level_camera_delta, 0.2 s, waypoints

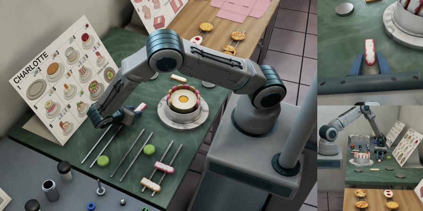R -97 1049 929, 47 62 63, 81 0 -59, 31. Base. Camera 1065, 0 74 67, 100 1 0

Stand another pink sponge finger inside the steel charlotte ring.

R501500500501500501491 B500500500
